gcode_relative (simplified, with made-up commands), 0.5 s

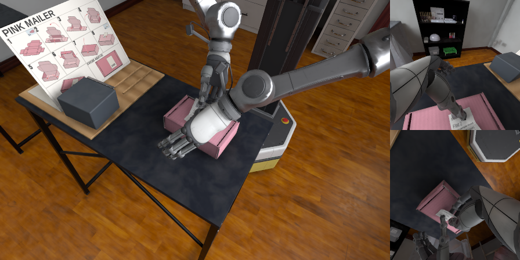R 613 -47 831, 90 21 -39, -41 9 -91, 10, tips 16 37 134, 25 64 136, 7 62 135, -11 58 132. L 726 -56 808, -5 -62 -79, -100 4 4, 104, tips 8 13 132, 25 -114 134, 6 -114 135, -11 -115 131. Base. Camera 1060 160 1308, -57 -28 -78, -52 85 7

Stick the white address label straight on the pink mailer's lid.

T1 G91 G1 X-30.6 Y1.7 Z2.4 A0.0 B0.0 C0.0 S27.5
T1 M100 (thumb) -0.7 -2.5 0.4
T1 M100 (index) -0.1 4.1 0.2
T1 M100 (middle) -1.0 10.4 -0.6
T1 M100 (ring) 0.0 7.2 -1.0
T2 G91 G1 X0.0 Y0.0 Z0.0 A0.0 B0.0 C0.0 S101.0
T2 M100 (thumb) 0.7 -2.7 0.6
